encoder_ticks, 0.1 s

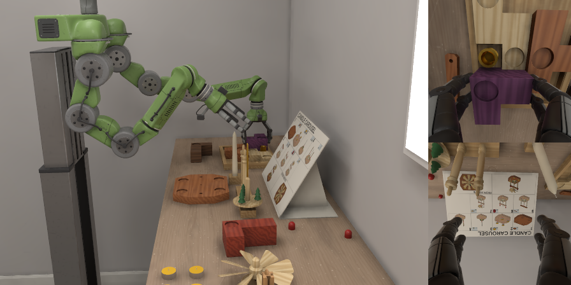R joints -4 -19 61 100 143 113 53, 574 -163 274, 77 5 -64, -7 100 0, 126, tips 18 -74 147, 18 74 147, -18 74 147, -18 -74 147. L joints 9 49 16 33 139 120 132, 678 289 76, 0 0 -100, -100 -4 0, 93, tips 18 57 147, 18 -52 147, -18 -51 147, -18 57 148. Torso joints 789. Base. Camera 463 -1726 638, 1 96 -27, 100 -2 -2
2003,1830,2747,3189,3675,3331,2650,126,18,-74,147,18,74,147,-18,74,147,-18,-74,147,2148,2604,2225,2427,3630,3419,3552,93,18,57,147,18,-52,147,-18,-51,147,-18,57,148,789,0,0,2048

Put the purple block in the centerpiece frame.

2022,1833,2779,3179,3664,3375,2614,126,18,-74,147,18,74,147,-18,74,147,-18,-74,147,2147,2600,2228,2430,3628,3421,3552,80,18,58,147,18,-52,148,-18,-51,148,-18,57,149,789,0,0,2048
